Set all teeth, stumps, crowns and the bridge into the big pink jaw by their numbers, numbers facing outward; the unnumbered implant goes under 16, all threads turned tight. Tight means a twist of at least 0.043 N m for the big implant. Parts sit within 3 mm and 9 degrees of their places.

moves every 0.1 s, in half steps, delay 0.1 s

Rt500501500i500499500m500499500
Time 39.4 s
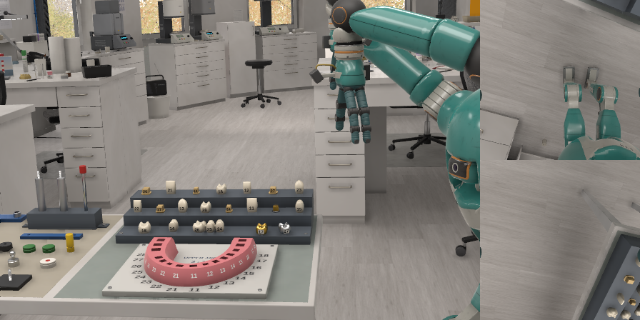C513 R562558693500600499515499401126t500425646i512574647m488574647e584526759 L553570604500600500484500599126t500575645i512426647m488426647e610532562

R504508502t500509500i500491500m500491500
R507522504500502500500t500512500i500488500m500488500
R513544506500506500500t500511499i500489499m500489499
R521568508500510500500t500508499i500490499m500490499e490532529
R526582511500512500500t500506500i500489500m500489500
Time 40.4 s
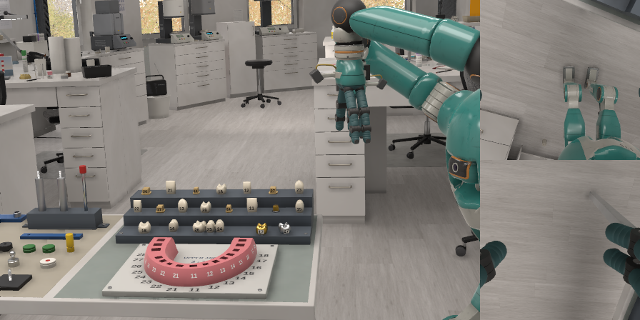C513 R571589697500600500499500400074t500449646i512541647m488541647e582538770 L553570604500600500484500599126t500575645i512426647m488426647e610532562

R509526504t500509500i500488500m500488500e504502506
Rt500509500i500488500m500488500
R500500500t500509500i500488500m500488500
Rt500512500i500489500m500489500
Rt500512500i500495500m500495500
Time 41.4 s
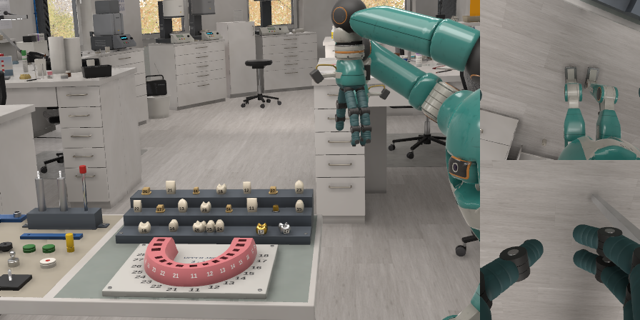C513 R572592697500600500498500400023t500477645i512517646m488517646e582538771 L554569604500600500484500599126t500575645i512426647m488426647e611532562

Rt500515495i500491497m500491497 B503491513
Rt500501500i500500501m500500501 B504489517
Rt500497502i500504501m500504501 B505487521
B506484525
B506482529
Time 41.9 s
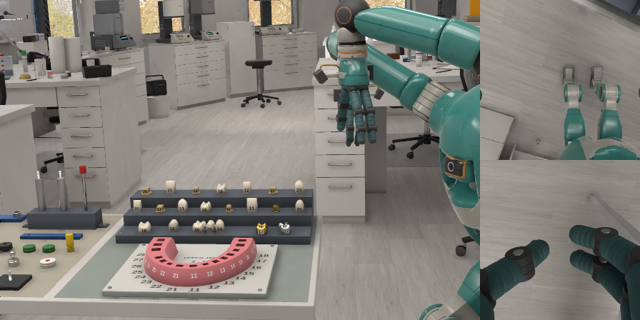C513 R567592696500600500506500400019t500481645i512517646m488517646e572538770 L555570602500600500477500597126t500575645i512426647m488426647e616532564

B507480533
B508478536
B509475539
B510474542
B511472545
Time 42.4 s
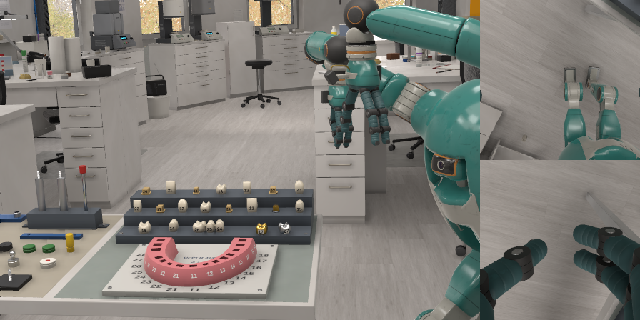C513 R558592693500600500520500402021t500481645i512519646m488519646e552538767 L560569598500600500463500593126t500575645i512426647m488426647e625532569

B511470548
B512469551
B513467553
B513466554
B513465556
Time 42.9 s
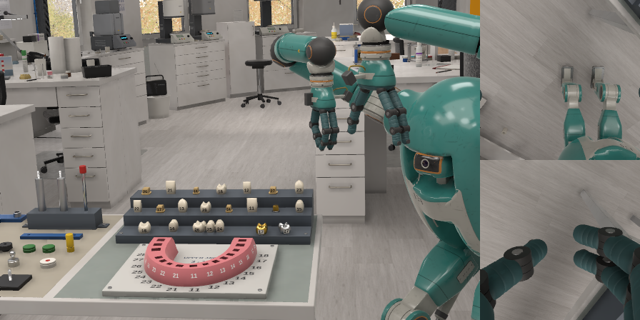C513 R546592687500600500539500408021t500481645i512519646m488519646e525538758 L566570594500600500445500584126t500575645i512426647m488426647e636532578

B514464558
B514463560
B515463561
B515462561
B515461562
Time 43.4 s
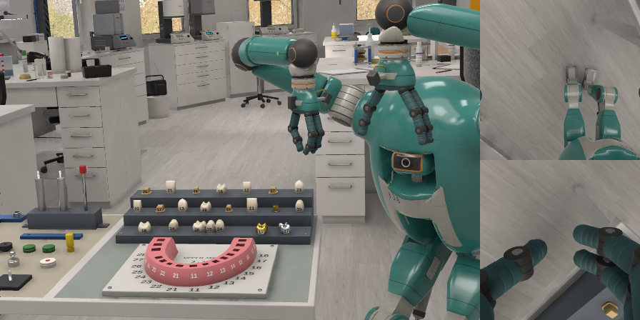C513 R534592676500600500559500419021t500481645i512519646m488519646e497538741 L575569591500600500428500569126t500575645i512426647m488426647e647532591

B515462562
B516462563
B515462562
B515462562
B515463560
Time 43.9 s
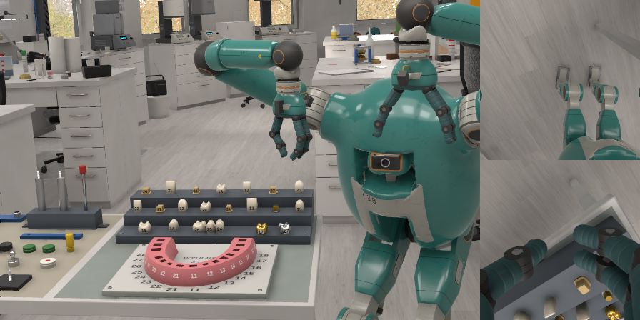C513 R524592663500600500577500436021t500481645i512519646m488519646e473538717 L585570589500600500413500550126t500575645i512426647m488426647e654532607

B514463559
B514464558
B513465556
B513466555
B513468553
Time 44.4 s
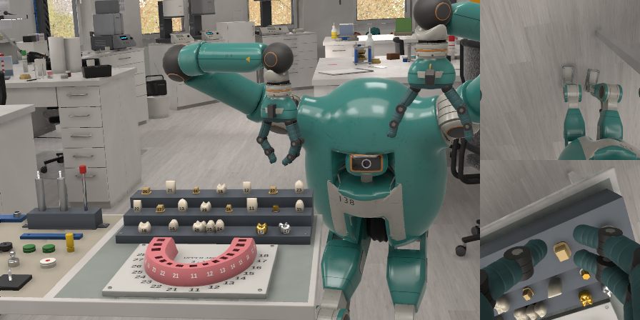C513 R518592649500600500589500454021t500481645i512519646m488519646e457538690 L593569591500600500404500530126t500575645i512426647m488426647e657532623

B512469550
B511471547
B510473544
B509474541
B509476539
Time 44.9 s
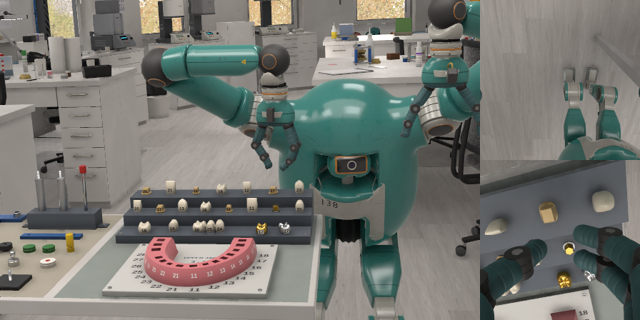C513 R516592637500600500596500471021t500481645i512519646m488519646e448538667 L600569593500600500401500512126t500575645i512426647m488426647e657532636

B508478535
B507480531
B506482528
B505485524
B504488520
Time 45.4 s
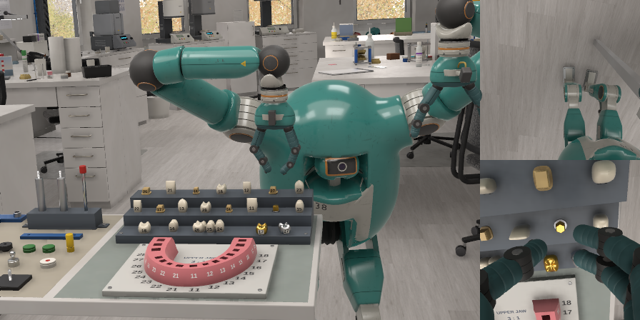C513 R515592629500600500598500482021t500481645i512519646m488519646e445538650 L604569595500600500400500500126t500575645i512426647m488426647e656532645

B504490516
B503492512
B502495508
B501498504
hold
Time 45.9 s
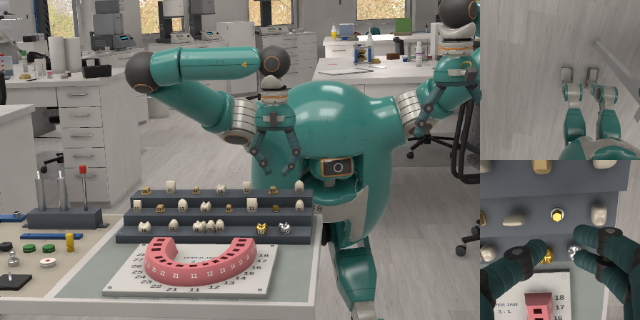C513 R515592626500600500599500486021t500481645i512519646m488519646e444538644 L606569595500600500400500496126t500575645i512426647m488426647e655532648

hold
hold
hold
R500508500e498530481 L498508499e504528484
R503522499e498582454 L499524497e509574460
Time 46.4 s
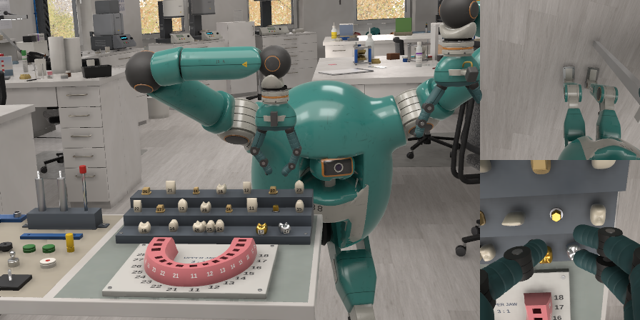C513 R516593626500600500599500486021t500481645i512519646m488519646e444541643 L606570596500600500400500496126t500575645i512426647m488426647e655535646

R501536498502500501500e503616441 L502538496503500499500e508606448
R501538498e507618445 L503538499e503596459
R500528500e514602455 L502526501500500500500e501558480
R500510504498500499500e516576463 L500508504497500501500
R501500503e510538480
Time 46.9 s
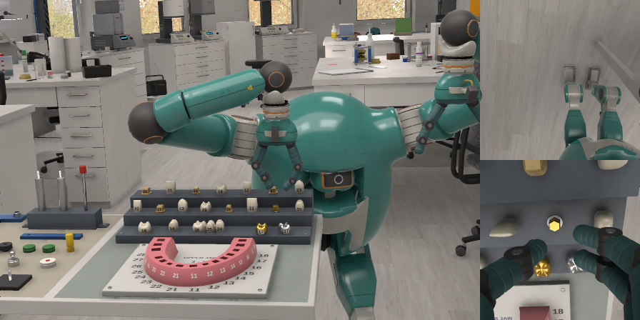C513 R515601626500600500599500486021t500481645i512519646m488519646e446569629 L606578595500600500400500496126t500575645i512426647m488426647e657554638

Re504512493
hold
hold
R490506502t500502500i500498500m500498500e484492514
R481514502500498500500t500503499e473484527
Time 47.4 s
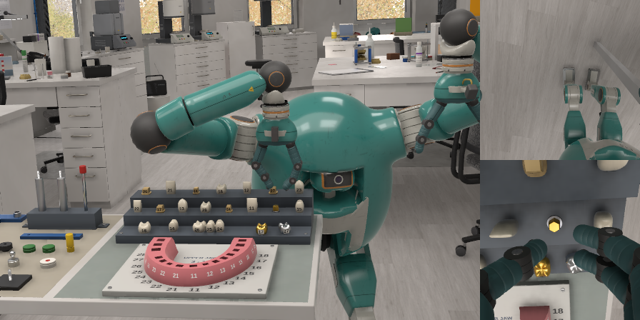C513 R515601626500600500599500486020t500481645i512518646m488518646e446570630 L606578596500600500400500496126t500575645i512426647m488426647e657554638

R484524501t500512495i500491497m500491497e473486527
R493534501t500503499i500498499m500498499e484490519
R499538502t500510496i500492497m500492497
R500538500t500496503i500501502m500501502
R500534500t500503499i500497499m500497499
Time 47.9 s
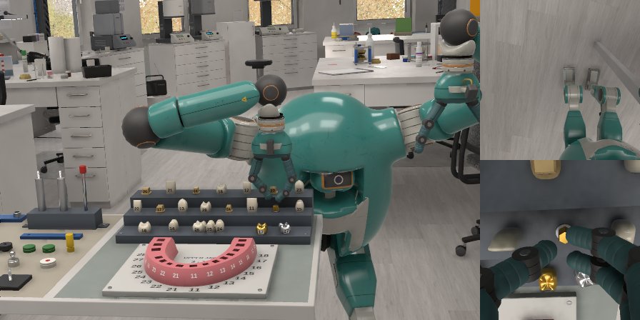C513 R513610626500600500599500487004t500490642i512511645m488511645e441569634 L606578596500600500400500496126t500575645i512426647m488426647e657554638

R500528500t500495503i500504502m500504502
R500516500t500496502i500502501m500502501
hold
hold
hold
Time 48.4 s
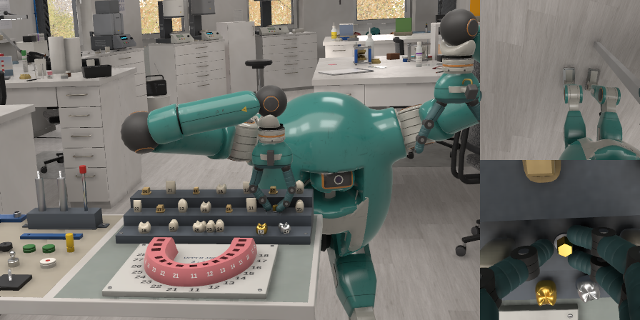C513 R513614626500600500599500487011t500486645i512514646m488514646e441571634 L606578596500600500400500496126t500575645i512426647m488426647e657554638

Rt500498500
hold
hold
hold
hold
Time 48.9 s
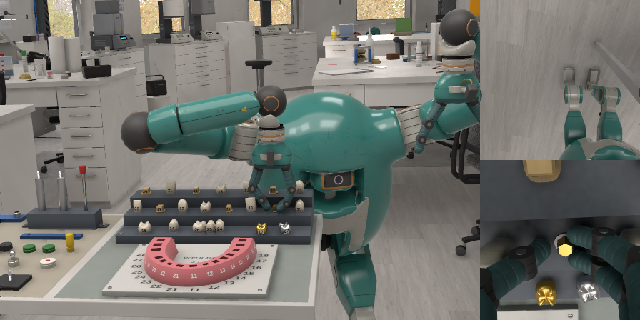C513 R513614626500600500599500487013t500484645i512514646m488514646e441571634 L606578596500600500400500496126t500575645i512426647m488426647e657554638

hold
Rt500502500i500498500m500498500
Rt500504500i500496500m500496500
hold
Rt500504500i500496500m500496500
Rt500504500i500501500m500498500
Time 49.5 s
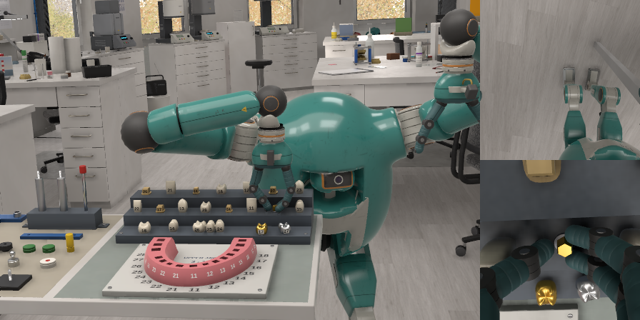C513 R513614626500600500599500487007t500488645i512512647m488511646e441571634 L606578596500600500400500496126t500575645i512426647m488426647e657554638

Rt500504500i500501500m500501500
Rt500501499i500498499m500498499
Rt500503498i500495498m500495498
Rt500502499i500495499
R500490500t500502499i500496499m500496499
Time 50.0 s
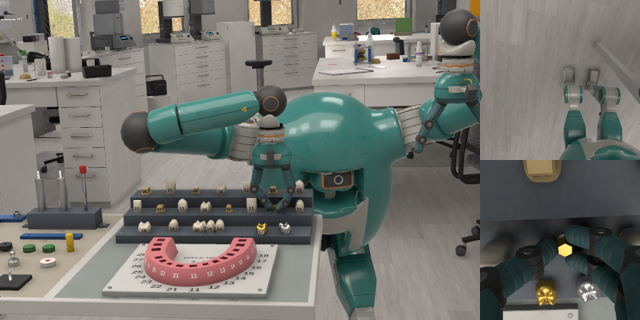C513 R513614626500600500599500487004t500490645i512512646m488511647e441571634 L606578596500600500400500496126t500575645i512426647m488426647e657554638

R498472499
R497454496t500503499
R497442492
R488444465502494501500t500502499
R479454436501484498500t500502499i500496499e500478509
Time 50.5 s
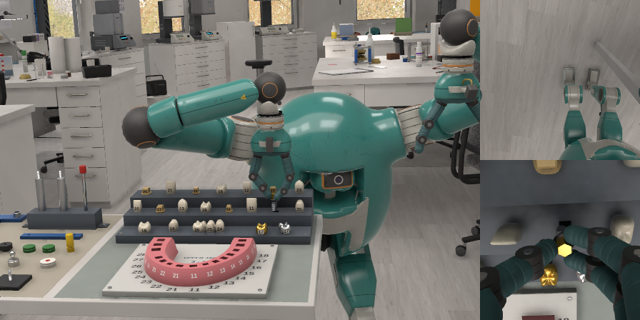C513 R512603624500600500599500487003t500490645i512511647m488510647e442567633 L606578596500600500400500496126t500575645i512426647m488426647e657554638

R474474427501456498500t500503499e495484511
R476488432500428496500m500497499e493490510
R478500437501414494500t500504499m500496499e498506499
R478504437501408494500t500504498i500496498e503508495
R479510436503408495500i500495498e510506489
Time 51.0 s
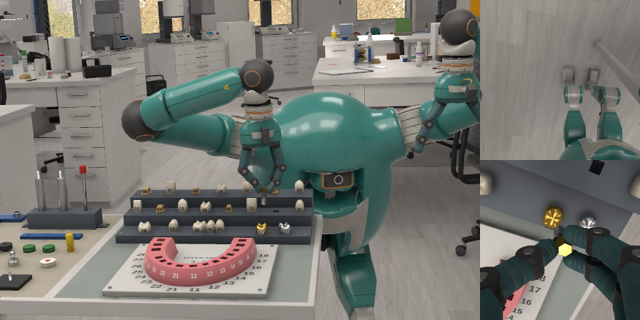C513 R506598606503600503590496543003t500490645i512511647m488510647e441566635 L606578596500600500400500496126t500575645i512426647m488426647e657554638

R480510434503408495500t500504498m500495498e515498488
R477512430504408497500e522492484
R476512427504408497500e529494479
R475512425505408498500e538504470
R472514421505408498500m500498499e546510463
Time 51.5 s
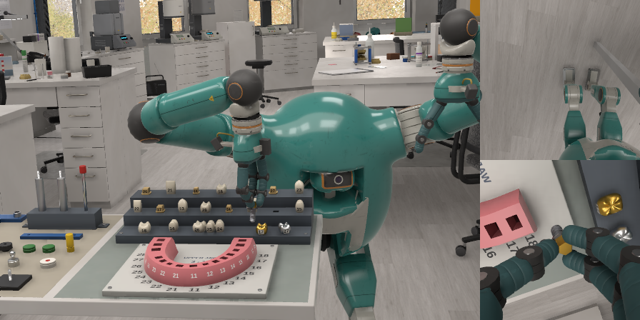C513 R499601586502599510525490596000t500493643i512507646m488506646e449565629 L606578596500600500400500496126t500575645i512426647m488426647e657554638

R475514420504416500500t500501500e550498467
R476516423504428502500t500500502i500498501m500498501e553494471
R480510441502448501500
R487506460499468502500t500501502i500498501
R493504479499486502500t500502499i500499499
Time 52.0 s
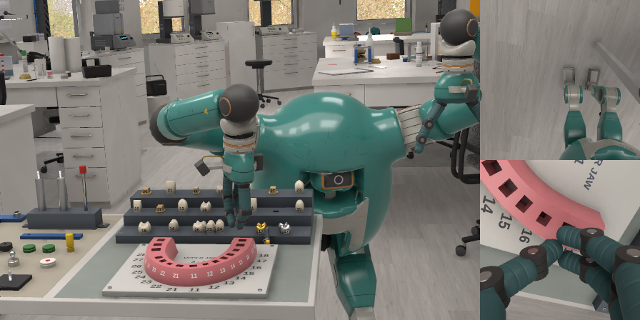C513 R493604567495599514463485592000t500493645i512505646m488505646e461566621 L606578596500600500400500496126t500575645i512426647m488426647e657554638

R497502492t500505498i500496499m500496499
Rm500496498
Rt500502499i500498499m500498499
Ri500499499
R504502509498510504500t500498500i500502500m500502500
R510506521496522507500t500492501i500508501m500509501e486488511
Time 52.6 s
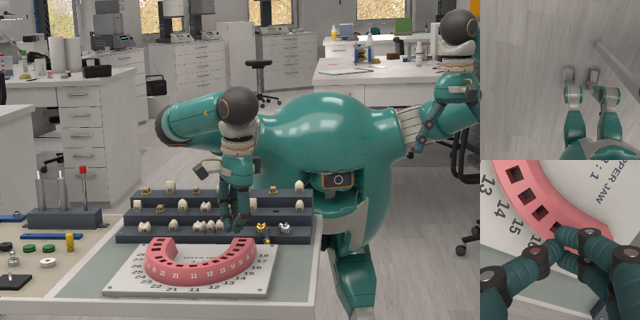C513 R492605566493599513461485591000t500494645i512504646m488504646e461566621 L606578596500600500400500496126t500575645i512426647m488426647e657554638

R519510534495542513500t500487501i500513501m500513501e486478515
R526512547494564521500t500488500i500512500m500512500e495466513
R527514549497580528500t500493500e511462510
R526512547501588530500e525462504
R523512543505588530500e533472497
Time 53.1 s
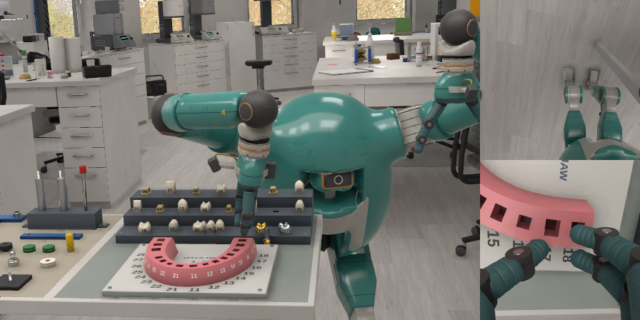C513 R498608577482597517517486598019t500481645i512518646m488517646e462557624 L606578596500600500400500496126t500575645i512426647m488426647e657554638

R521514542511590528500e532484494
R521516542516590526500e536486491
R521514542519588525500e526494493
R522514545521584520500e507506495
R521516547521578515500e489512499
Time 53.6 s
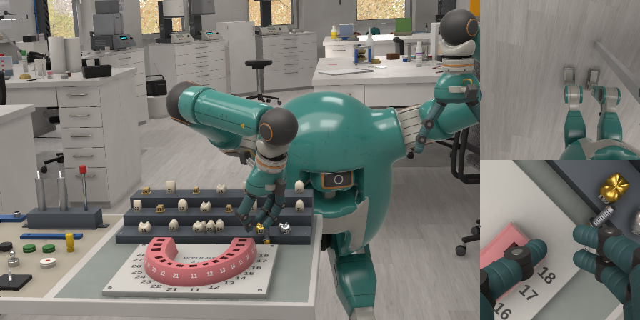C513 R504612590484588546586490550021t500481645i512518646m488518646e469555622 L606578596500600500400500496126t500575645i512426647m488426647e657553638

R517512538516558508500
R513510527512536504500
R508504515506516501500
R502502505502504501500
hold
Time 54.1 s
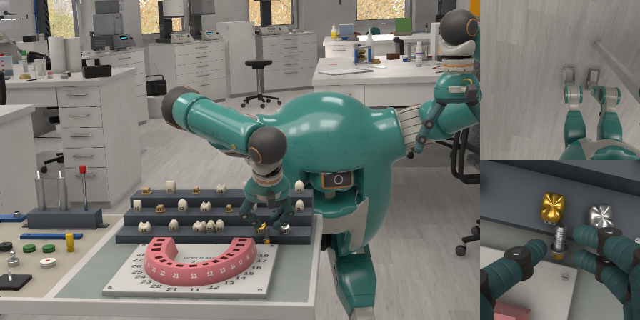C513 R508614598500581559599491513021t500481645i512518646m488518646e465556623 L606578596500600500400500496126t500575645i512426647m488426647e657554638

R500500500500500500500
R500500500
R499508502
R500520504
R501528507
R500532509
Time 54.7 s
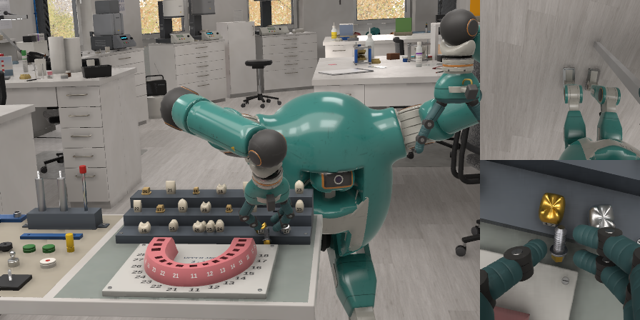C513 R508617598499581559599492512021t500481645i512518646m488518646e465558623 L606578596500600500400500496126t500575645i512426647m488426647e657554638

R500526509
R499518506e496500503
R499510502
R500504500
hold
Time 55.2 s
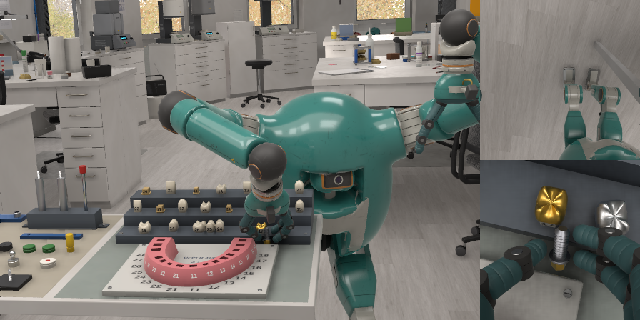C513 R508622600499581559599491513021t500481645i512518646m488518646e464559623 L606578596500600500400500496126t500575645i512426647m488426647e657554638

hold
Rt500505500i500496500m500495500
hold
Rt500505500m500495500
Rt500505500i500496500m500495500
Rt500505500i500496500m500499500
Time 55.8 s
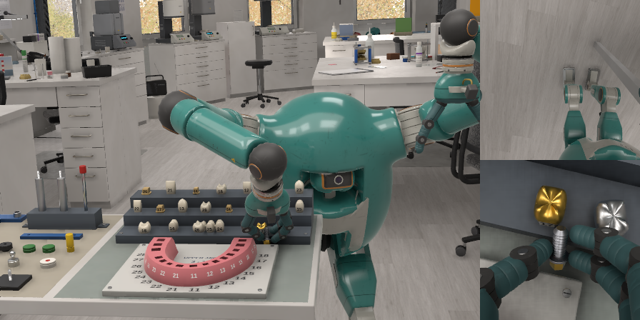C513 R508622600500581559599491513012t500486646i512515646m488514647e464559623 L606578596500600500400500496126t500575645i512426647m488426647e657554638

Rt500500499
Rt500502499i500499500m500498499
Rt500505498i500498499m500495498
Rt500509497i500496498m500493498
Ri500495498
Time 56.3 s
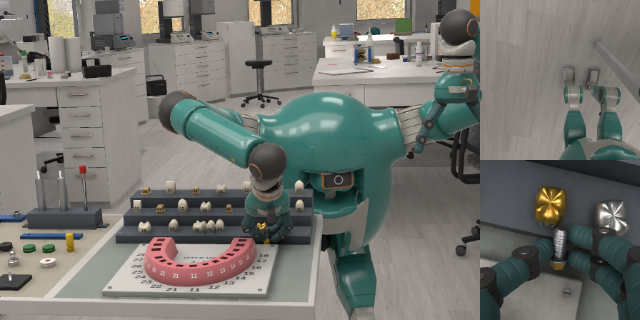C513 R508622600500581559599491513010t500487645i512514646m488514647e464559623 L606578596500600500400500496126t500575645i512426647m488426647e657554638

R500494500
R499480497
R496468496498508499500t500505498i500497499m500495498
R487466494494520499500
R481474493488540501500
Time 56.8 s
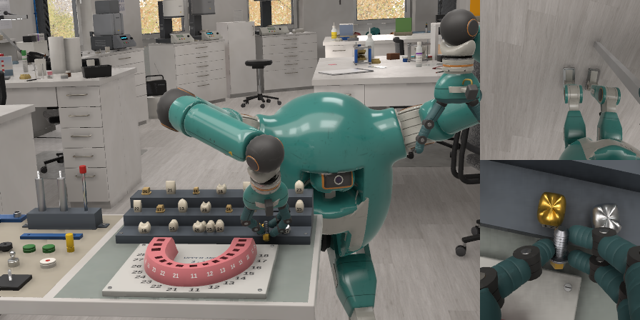C513 R507616599504582557599491506009t500487646i512514646m488514647e461557625 L606578596500600500400500496126t500575645i512426647m488426647e657554638

R480486495482566504500e435476550
R480494499480586508500
R482496500479592510500e415494571
R483498498480594512500e423504569
R485498499483594516500e437506562
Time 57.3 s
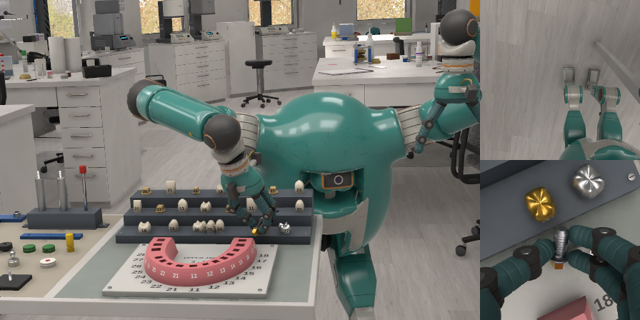C513 R502615597530592526576494435009t500487646i512514646m488514647e441554641 L606578596500600500400500496126t500575645i512426647m488426647e657554638

R487498500488592519500e455506549
R487498498492592521500e470502537
R488498496495594522500t500506498i500496499m500494498e485500521
R488498496499594524500t500507498m500493498e496502504
R488498496504594524500e508500488
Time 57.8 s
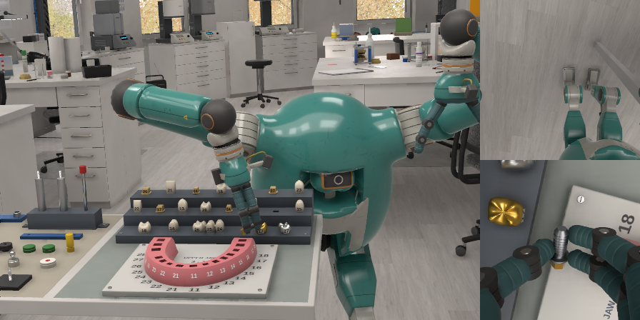C513 R499614596519598496499496400009t500487646i512514646m488513647e434554650 L606578596500600500400500496126t500575645i512426647m488426647e657554638

R489498495507594521500t500507497e522488479
R490500493511594519500m500494498e530480475
R488500492515594519500e534480472
R487500494519594516500e529496470
R487500494521594513500
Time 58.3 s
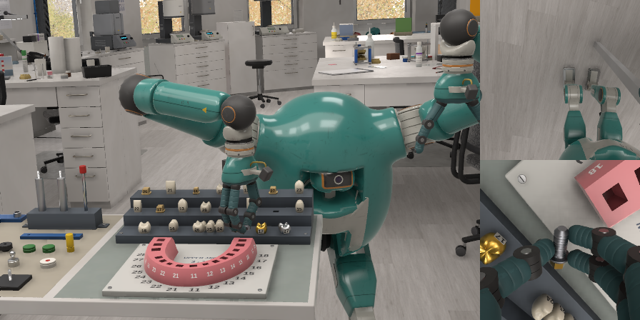C513 R495614595498600502422499438009t500488646i512514646m488513647e441551643 L606578596500600500400500496126t500575645i512426647m488426647e657554638

R487500494521590508500t500506498
R487502494521586504500
R487508494517568502500
R484518492508536502500t500505498i500497499m500495498
R487520495502510501500
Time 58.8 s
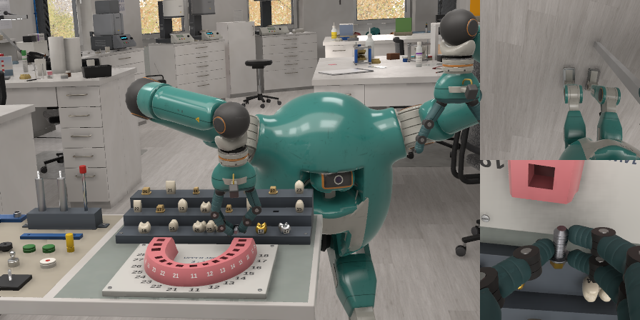C513 R491616593501598520400501499009t500487646i512514646m488513647e444553639 L606578596500600500400500496126t500575645i512426647m488426647e657554638

R492510498
R498502499
hold
R500500500500500500500
R500504500504500500500
R501512498515500501500
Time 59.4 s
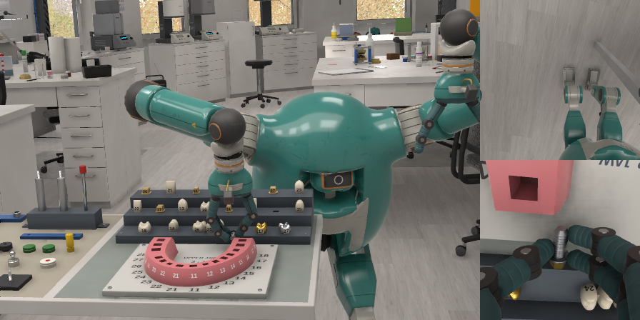C513 R490617593501598520400501500009t500487646i512514646m488513647e444554638 L606578596500600500400500496126t500575645i512426647m488426647e657554638

R503518499520498501500e523506476
R503522499513498500500e518504482
R500516500507498499500
R499508502
Rt500506498
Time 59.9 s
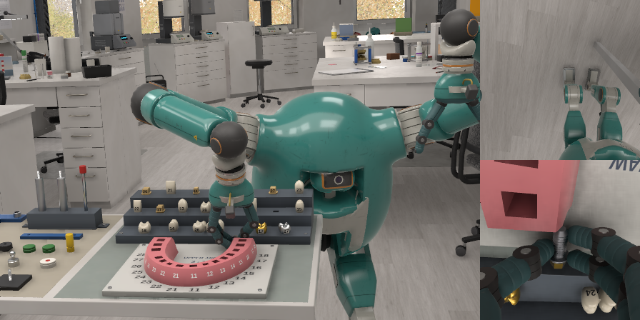C513 R490621593500595531400501498009t500487646i512513645m488513647e447555634 L606578596500600500400500496126t500575645i512426647m488426647e657554638

Rt500507497m500495498
Rt500508497m500494498
Rt500504498i500498500m500497499
Rt500501500i500499500m500499500
Rt500498500i500501500m500501500
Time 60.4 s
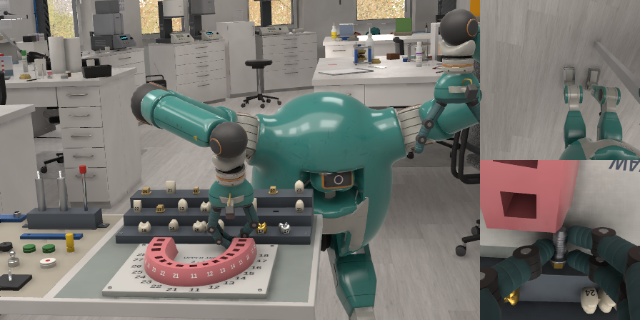C513 R491621593500595531400501498010t500487646i512513645m488513647e447555634 L606578596500600500400500496126t500575645i512426647m488426647e657554638

Rt500497500i500503500m500503500
Rt500496500i500505501m500504500
Rt500496500i500505501m500504500
Ri500506501
Ri500507502
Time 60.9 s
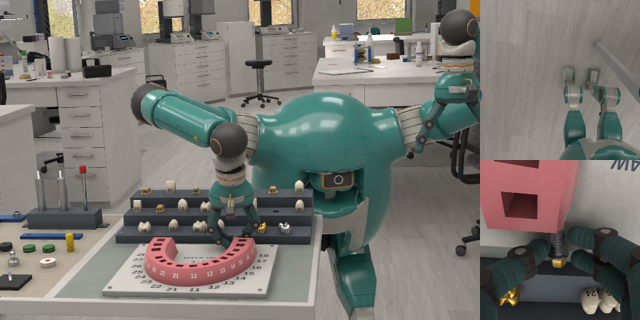C513 R491621593500595531400501498017t500482646i512515644m488517647e447555634 L606578596500600500400500496126t500575645i512426647m488426647e657554638

Ri500507502
Ri500507502
Ri500508502
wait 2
R497492501502498501500t500498500i500509503m500501500
R498480504502488501500t500499499i500510503
R502482505502458501500i500503502
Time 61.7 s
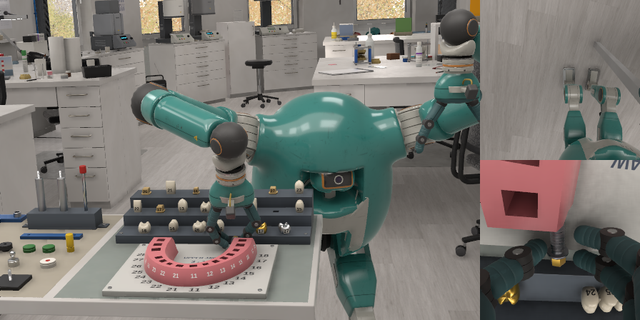C513 R490620593499595532400501496024t500480646i512524647m488519647e448555634 L606578596500600500400500496126t500575645i512426647m488426647e657554638

R504490506503430504500i500495500
R504496504503414504500i500493499e525492486
R504496504503410504500
R504496506503410504500
R504496506502408505500
